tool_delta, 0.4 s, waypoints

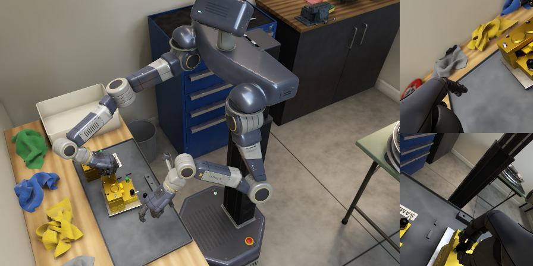R -368 1139 920, 2 100 1, 91 -2 40, 8, tips 15 35 124, 23 61 125, 6 57 125, -10 43 56, -22 42 51. L -155 1147 743, 0 100 0, 88 0 48, 96, tips 15 10 123, 23 -103 125, 6 -105 125, -9 -40 66, -21 -39 59. Base. Camera 1272, 0 71 71, 100 0 0

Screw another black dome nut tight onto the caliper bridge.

R499498510495498500492t503517494i498487495m500496498r500500500l500500500 L499500502500500500461t500473501i500523500m500521500r500500500l500500499 B500500500
